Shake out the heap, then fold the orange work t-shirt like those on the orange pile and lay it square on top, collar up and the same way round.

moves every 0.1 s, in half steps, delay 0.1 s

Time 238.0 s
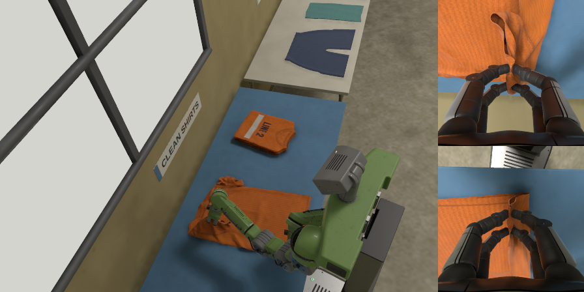C549 R539954463500600499469499405000t519491646i518507647m482506647r482490647e611910484 L434941502473596509469501405000t518508644i518492644m482492644r482506644e503894440

R506510511 L511524522503500503500
R504510510 L511526522504502506500
R504510510 L510526524
R504510510 L511528522503500503500
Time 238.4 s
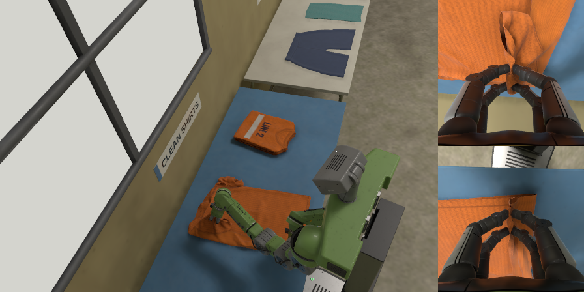C549 R540956466500600499469499405000t519491646i518507647m482506647r482490647e613911484 L437946507470595512468502405000t518508644i518492644m482492644r482506644e504894441

R506512511 L511526522504500506500
R504512510 L511528522
R504510510 L508526523503500503500
R505510509 L511526522503500503500
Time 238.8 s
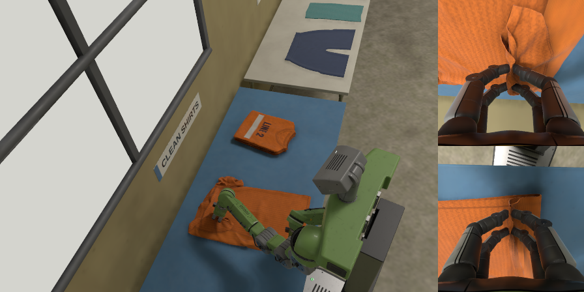C549 R541959469500600499469499405000t519491646i518507647m482506647r482490647e615911484 L438952512468594513469502405000t518508644i518492644m482492644r482506644e506894443

R505510509 L509524519504500506500
R504506506 L506516511
hold
hold
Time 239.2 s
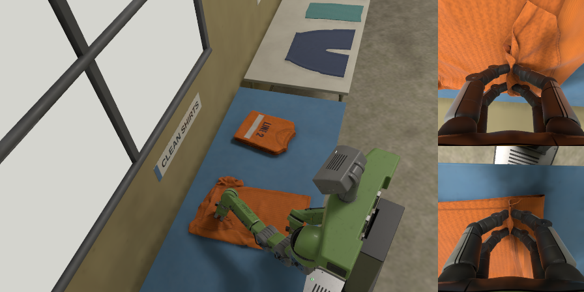C549 R541961471500600499469499405000t519491646i518507647m482506647r482490647e616911483 L439957516465593514469503405000t518508644i518492644m482492644r482506644e507894445

hold
L501498498
hold
L501498498
L500498496
hold
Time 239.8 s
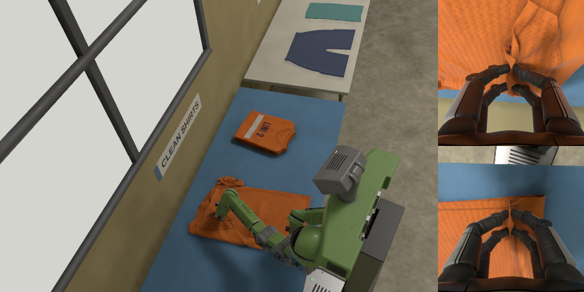C549 R541961471500600500469499405000t519491646i518507647m482506647r482490647e616911483 L439957516465593515469503405000t518508644i518492644m482492644r482506644e506894444

hold
hold
R503502503490500504500 L503502503497500501500
R503504508478500506500 L505506509496500500500
R504504510473500508500 L508508512496500500500
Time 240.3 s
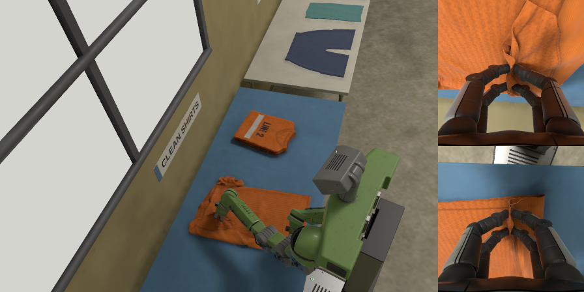C549 R541961471498600494469494405000t519491646i518507647m482506647r482490647e619911481 L439958516465593513469502405000t518508644i518492644m482492644r482506644e506893446

R504504510472500510500 L508506512497498503500
R503504508472500510500 L506506511497498503500
R503506508473500508500 L507508509497500501500
R502506510473500508500 L504506510497500501500e496488520
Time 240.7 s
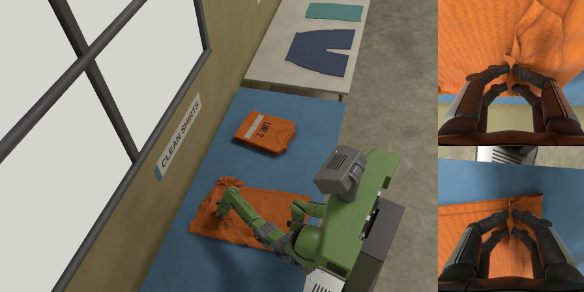C549 R542962473492596473470472409000t519491646i518507647m482506648r482491647e622910473 L441959519464593510470499405000t518508644i518492644m482492644r482506644e506890450

R503504508475500509500 L505508509496500500500
R502502505484500507500 L504504506497500501500
hold
hold
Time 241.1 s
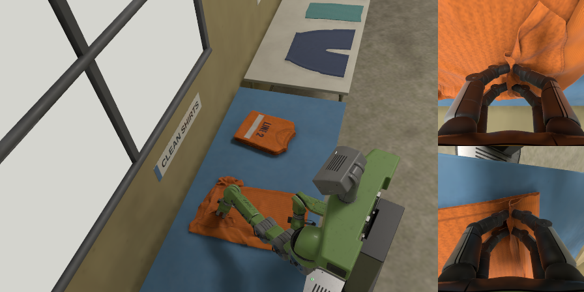C549 R542963474487590459472457414000t519491646i518507647m482506648r482491646e620911468 L441961521464593508470497405000t518508644i518492644m482492644r482506644e505888452

hold
hold
hold
R500498496
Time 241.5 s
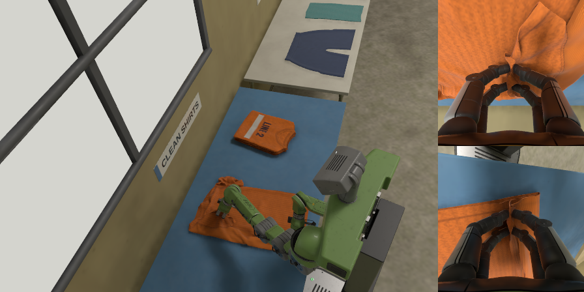C549 R542963474487590459472457414000t519491646i518507647m482506648r482491646e621911468 L441961521463593508470497405000t518508644i518492644m482492644r482506644e505888452

hold
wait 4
R501498498
R502496501t500530482i500458468m500457467r500542470 Lt500477486i500534477m500534477r500466477
R504496506t500513493i500479487m500479486r500522488 L504496506t500492495i500515492m500515492r500486492
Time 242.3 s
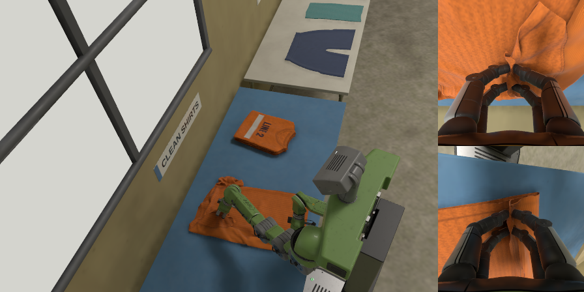C549 R542962474487590459472457414000t519491646i518507647m482506648r482491646e621911468 L441961521463593508470497405000t518508644i518492644m482492644r482506644e505888452

R506496511t500502499i500497497m500498497r500505498 L505494513t500504501i500497501m500498501r500504501
R507496516t500493500i500509499m500510499r500493500 L507494516t500513503i500487503m500487503r500515503
R507496516t500497500i500505499m500506499r500496500 L508496516t500509503i500489503m500490503r500512503
R507498516t500491501i500510500m500511500r500490501 L508494516t500511502i500487502m500487502r500514502
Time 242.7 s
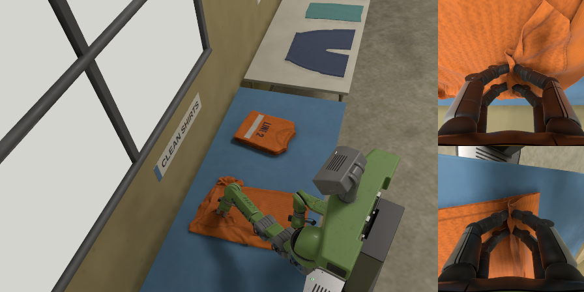C549 R543962477487590459472457414006t519488646i518511646m482510646r482490646e619911467 L442960524463593508470496405013t518516646i518486646m482486646r482514645e505884455

R507498516t500497500i500504500m500504500r500496500 L508494516t500502500i500496501m500496501r500504501
R507496516t500493500i500507500m500507500r500492500 L507494516t500504500i500495500m500496500r500504500
R507492516502500501500t500498500i500502500m500502500r500497500 L507490514t500501500i500498500
R504480517509500499500t500493500i500507500m500507500r500493500 L515474506501500498500t500504500i500496500m500496500r500504500
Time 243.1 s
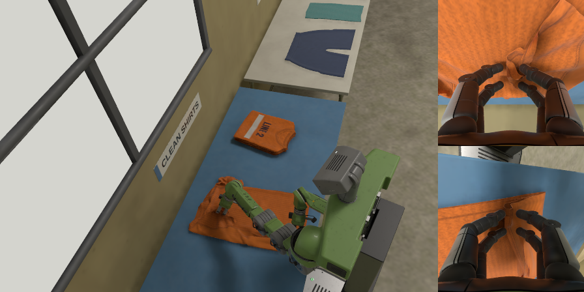C549 R544961481487590459472457414020t519482646i518518646m482518646r482482646e618910465 L444960528463593508469496405027t518522647i518478647m482478647r482522647e504878459

R503466519518502499500t500497500i500503500m500503500r500497500 L523454501504500495500t500502500i500498500m500498500r500502500
R503460519522502498500t500492500i500508500m500508500r500493500 L528446496506502496500t500505500i500495500m500495500r500505500
R501460518523500497500t500498500i500503500m500503500r500497500e504484510 L526444495506502496500t500502500i500498500m500498500r500502500e511524485
R501460518521500496500t500493500i500507500m500507500r500493500 L525444497504500495500t500506500i500494500m500494500r500506500e511518489
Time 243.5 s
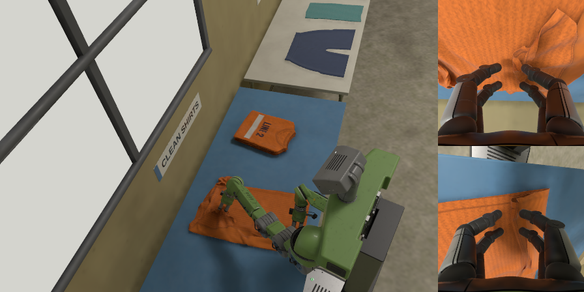C549 R545954486487595471471469410032t519475646i518524646m482524647r482476647e619908467 L448951529466593511469500405035t518526647i518474647m482475647r482526647e508886455

R502460520520502498500t500498500i500503500m500503500r500497500 L524446499504500495500t500501500i500498500m500498500r500502500e508514492
R502460520522502498500t500493500i500508500m500508500r500492500 L524448499504502495500t500506500i500494500m500494500r500506500e508512492
R501462518520500498500t500495500 L522448498506502496500
R501476509512500498500 L514468497503500497500
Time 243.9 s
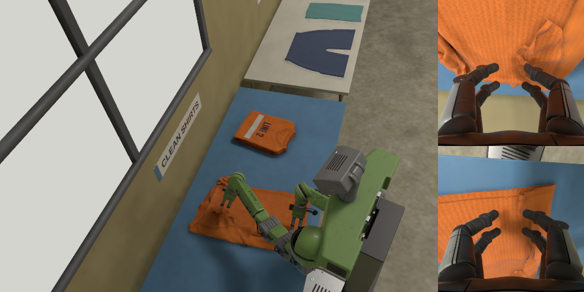C549 R545946491489599487470484406044t519470647i518530646m482530647r482470647e619906469 L453939530469594515468505405044t518531647i518470647m482470647r482530647e510889452

R502492501504500500500i500502500m500502500r500498500 L506490496
R501500498 L501496498
hold
hold
